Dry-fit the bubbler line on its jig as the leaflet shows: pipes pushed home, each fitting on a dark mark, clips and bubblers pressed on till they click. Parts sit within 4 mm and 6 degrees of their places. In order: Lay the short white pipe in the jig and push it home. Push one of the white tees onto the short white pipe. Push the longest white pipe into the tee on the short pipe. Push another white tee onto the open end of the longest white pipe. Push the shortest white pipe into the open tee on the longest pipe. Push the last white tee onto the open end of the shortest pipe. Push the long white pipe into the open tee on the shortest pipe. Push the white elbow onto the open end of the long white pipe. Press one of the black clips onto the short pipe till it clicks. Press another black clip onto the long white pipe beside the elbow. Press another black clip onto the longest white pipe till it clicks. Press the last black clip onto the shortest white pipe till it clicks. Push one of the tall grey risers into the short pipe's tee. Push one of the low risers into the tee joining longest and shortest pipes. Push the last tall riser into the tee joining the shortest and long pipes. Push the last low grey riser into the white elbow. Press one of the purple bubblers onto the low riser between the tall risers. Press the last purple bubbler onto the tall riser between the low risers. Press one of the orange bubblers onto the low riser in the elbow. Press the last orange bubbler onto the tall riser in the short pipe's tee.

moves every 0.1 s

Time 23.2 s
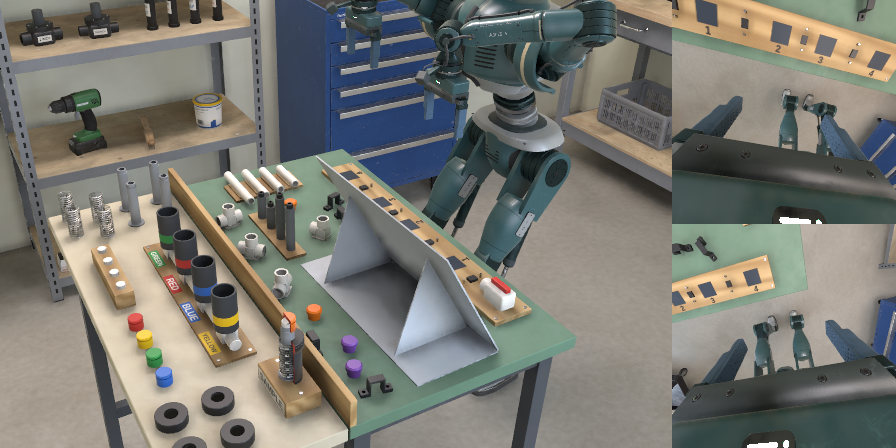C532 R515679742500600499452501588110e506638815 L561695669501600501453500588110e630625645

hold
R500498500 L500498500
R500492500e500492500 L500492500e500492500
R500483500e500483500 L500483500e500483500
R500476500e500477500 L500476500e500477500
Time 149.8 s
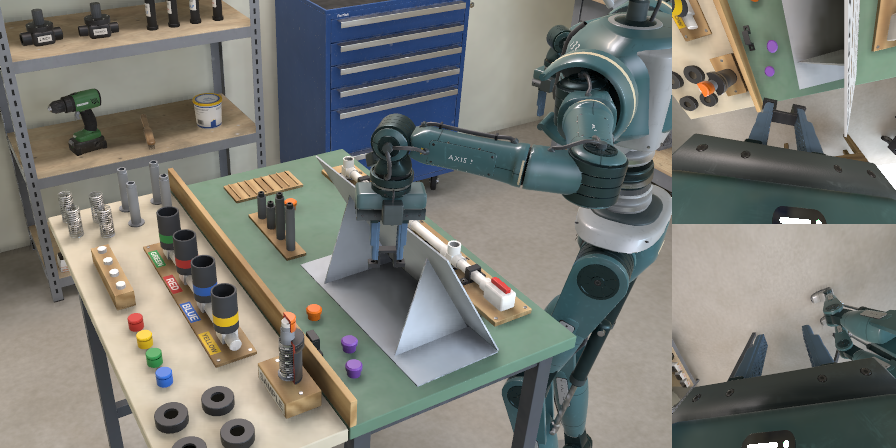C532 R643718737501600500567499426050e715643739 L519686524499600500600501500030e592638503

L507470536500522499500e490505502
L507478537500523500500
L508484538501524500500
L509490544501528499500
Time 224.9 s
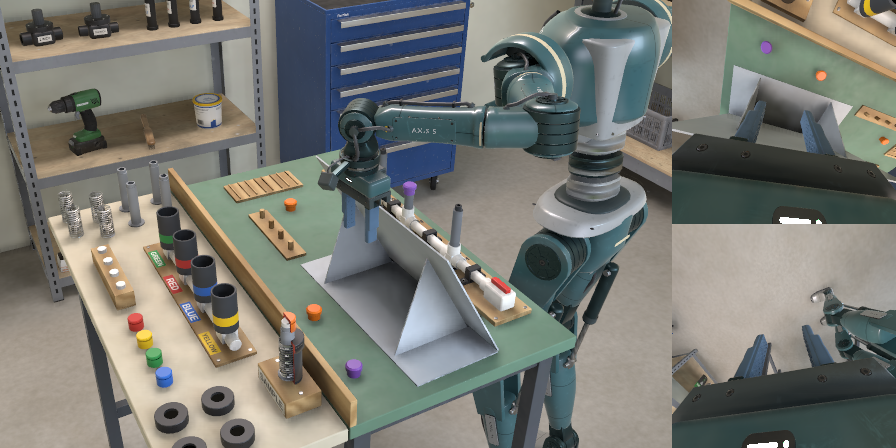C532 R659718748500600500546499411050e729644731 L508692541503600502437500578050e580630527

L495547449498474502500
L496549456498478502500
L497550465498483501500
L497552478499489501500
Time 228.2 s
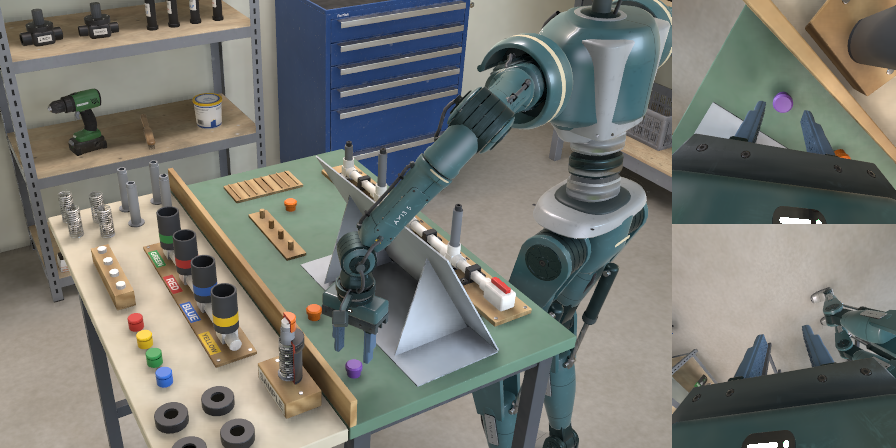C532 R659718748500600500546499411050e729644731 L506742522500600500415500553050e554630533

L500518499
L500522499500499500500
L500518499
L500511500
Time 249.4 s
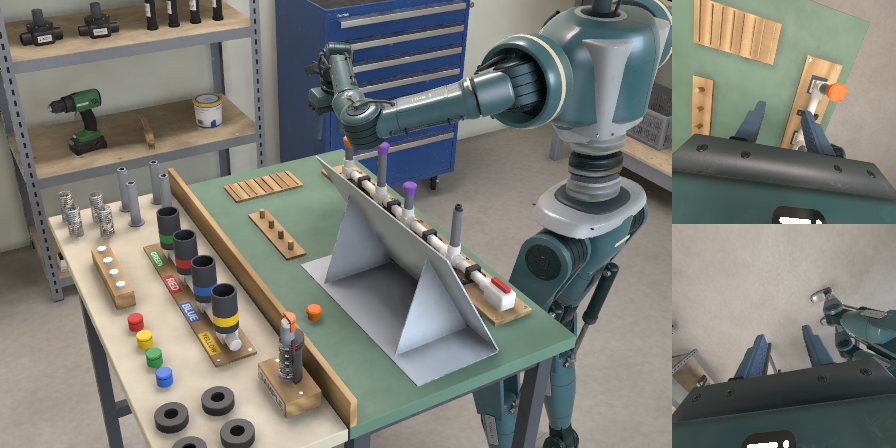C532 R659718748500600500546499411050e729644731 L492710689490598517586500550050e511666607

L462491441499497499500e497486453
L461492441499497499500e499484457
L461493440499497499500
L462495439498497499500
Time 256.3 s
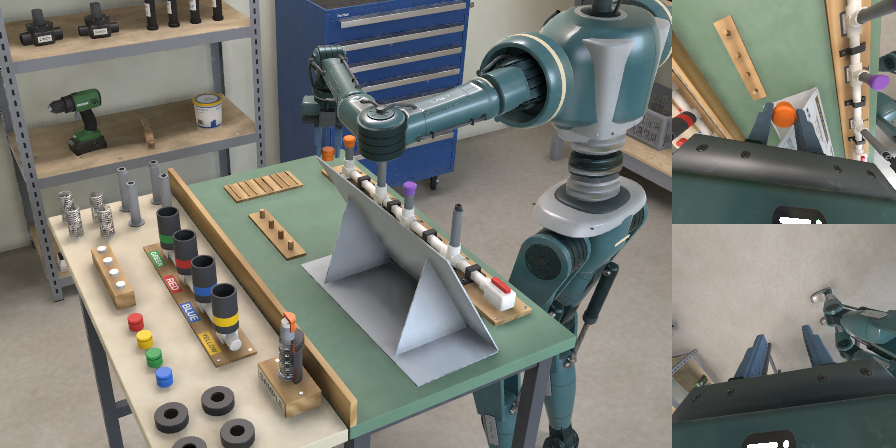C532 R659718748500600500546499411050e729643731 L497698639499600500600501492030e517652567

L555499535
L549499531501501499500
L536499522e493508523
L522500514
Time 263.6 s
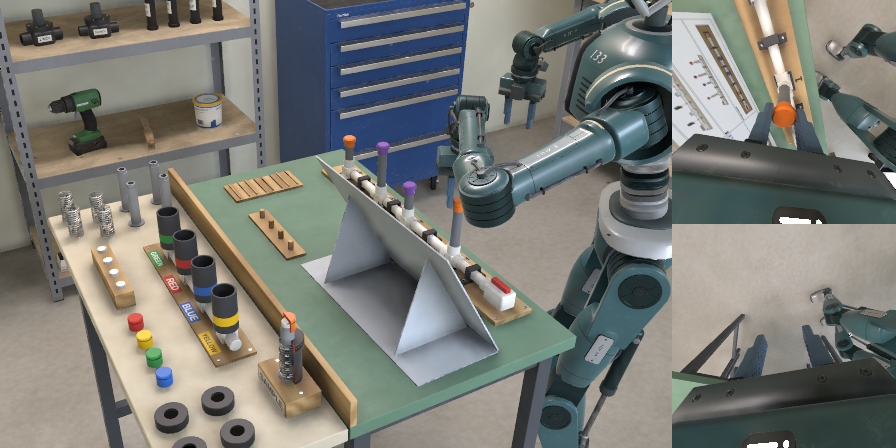C532 R619718725501600500585499447050e688644746 L564713608498600500600502497030e561665534

L501501500500501499520
hold
hold
hold
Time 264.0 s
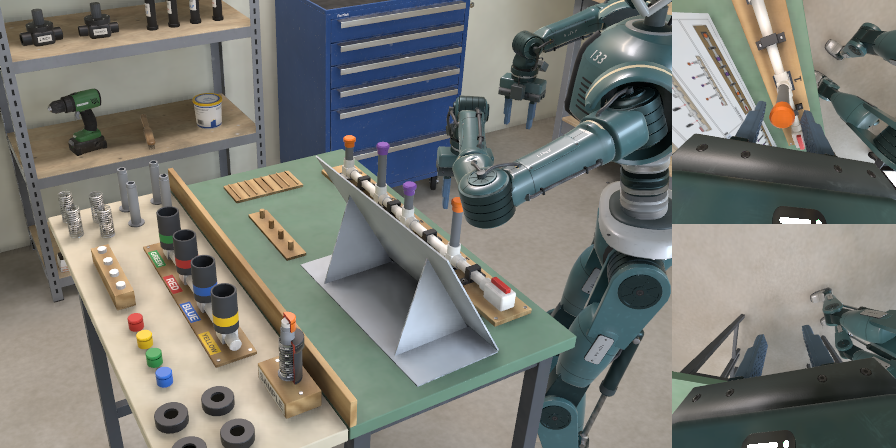C532 R619718725501600500585499447050e688644746 L564714608499600500600501496050e561665534

hold
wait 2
L499487499
L499474497
L497459485
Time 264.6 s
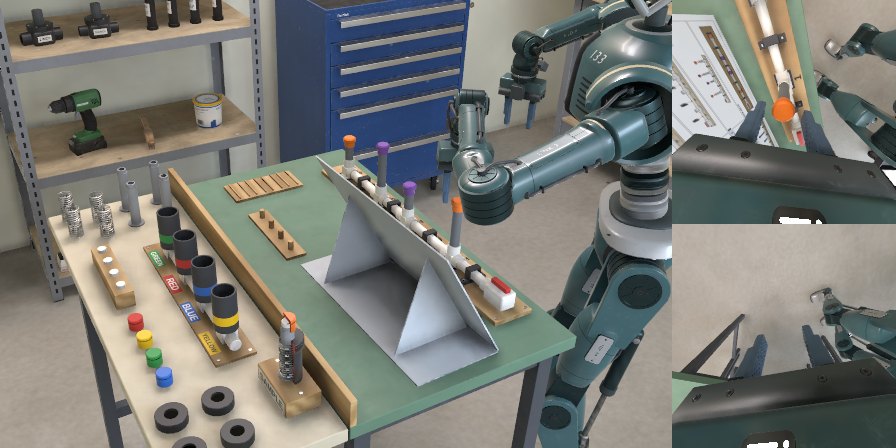C532 R619718725501600500585499447050e688644746 L564708608499600500600501496050e560663534

L494450471
L491450458
L490458454
L492471463500500499500
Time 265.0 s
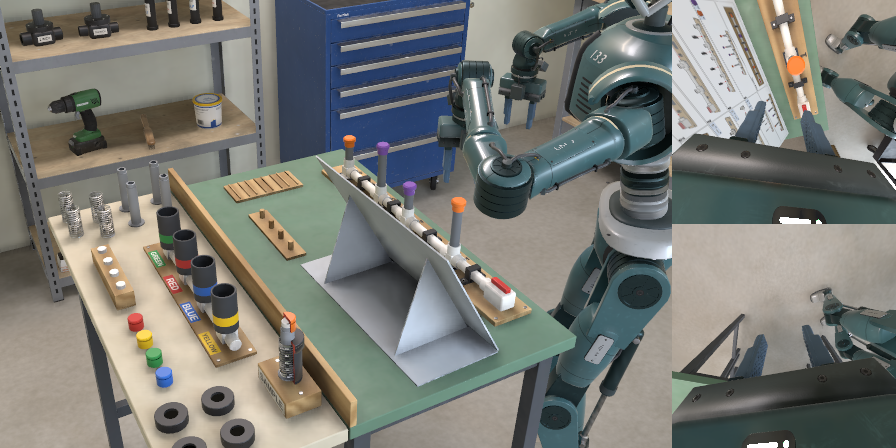C532 R619718725501600500585499447050e688644746 L561689593499600500600501496050e565653520

L495483476
L498492488
hold
hold
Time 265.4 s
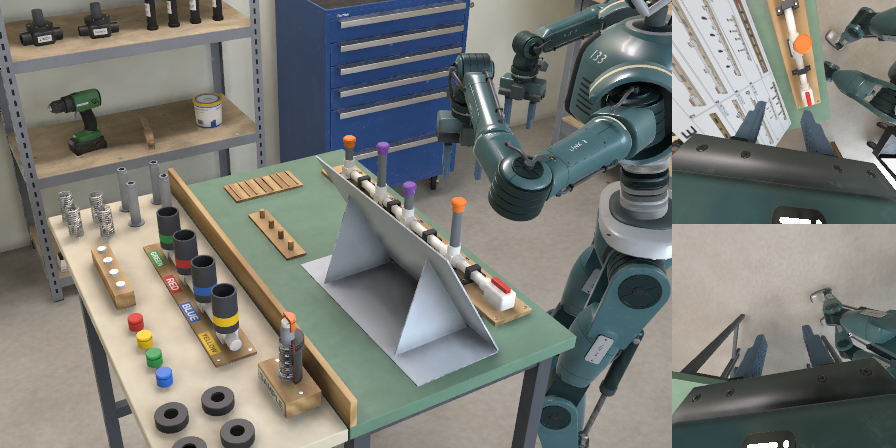C532 R619718726501600500585499447050e688644746 L560684586500600500600500496050e569650515

hold
hold
hold
L499501500
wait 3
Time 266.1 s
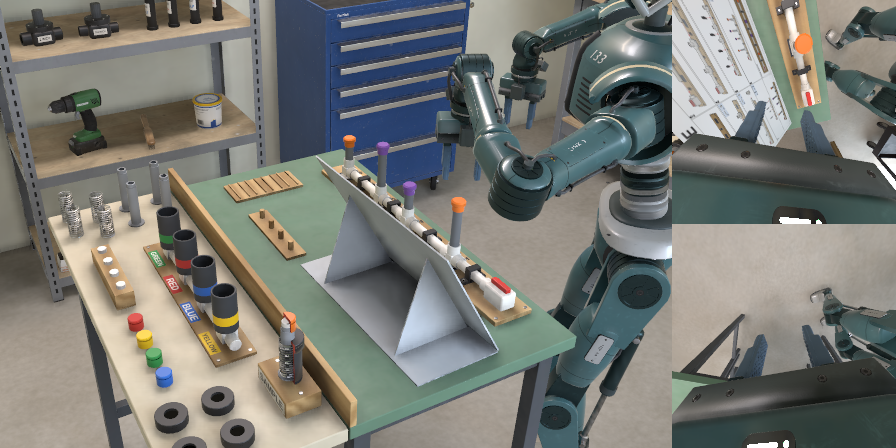C532 R619718725501600500585499447050e688644746 L559684586500600500600500496050e569650515

hold
hold
hold
hold
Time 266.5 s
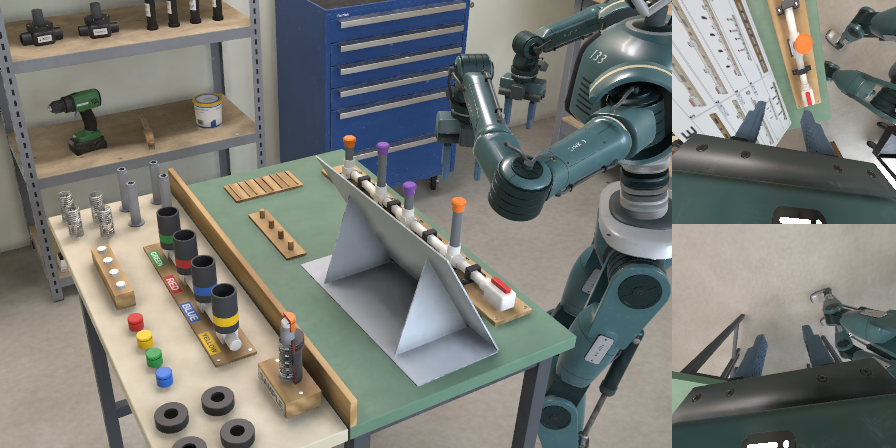C532 R619718725501600500585499447050e688644746 L559684586500600500600500496050e569650515

hold
hold
hold
hold
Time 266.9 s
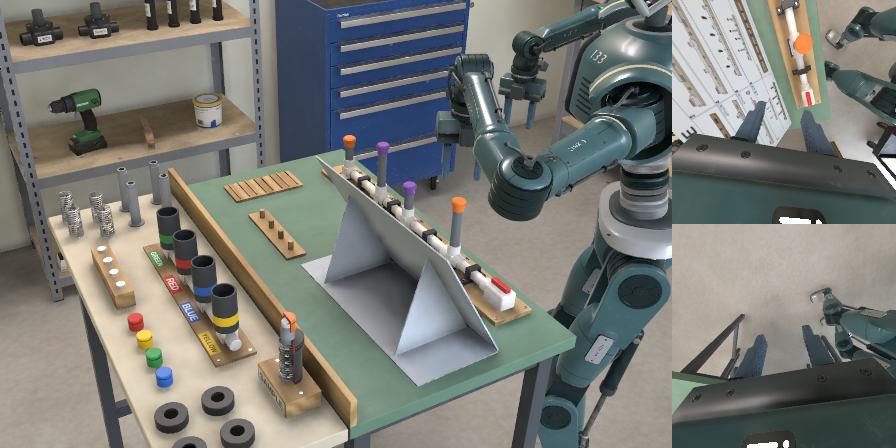C532 R619718725501600500585499447050e688644746 L559684586500600500600500496050e569650515

done
